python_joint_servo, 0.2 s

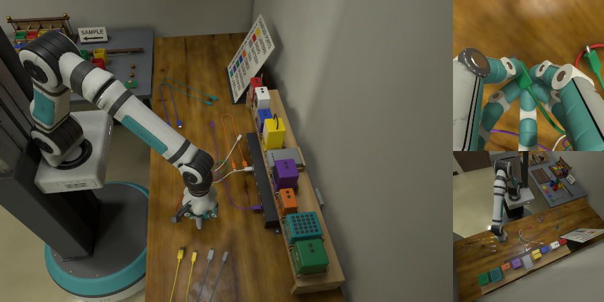R joints 31 20 106 -2 53 -111, 494 -271 44, -1 -3 -100, 16 99 -3, 13, tips 0 -24 145, 13 -4 148, 6 8 145, -6 8 145, -14 -4 148. Torso joints 470. Base. Camera 509 -710 906, 9 62 -78, 99 -13 1
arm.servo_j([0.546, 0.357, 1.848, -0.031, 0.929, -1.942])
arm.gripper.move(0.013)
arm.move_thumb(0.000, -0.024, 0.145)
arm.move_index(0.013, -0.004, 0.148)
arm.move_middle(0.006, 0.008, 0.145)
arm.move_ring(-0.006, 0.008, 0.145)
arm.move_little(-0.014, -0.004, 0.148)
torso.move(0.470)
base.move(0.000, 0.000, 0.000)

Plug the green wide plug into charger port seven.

arm.servo_j([0.546, 0.356, 1.847, -0.031, 0.931, -1.943])
arm.gripper.move(0.000)
arm.move_thumb(0.000, -0.022, 0.144)
arm.move_index(0.003, -0.001, 0.143)
arm.move_middle(0.003, 0.004, 0.143)
arm.move_ring(-0.003, 0.005, 0.143)
arm.move_little(-0.004, -0.001, 0.143)
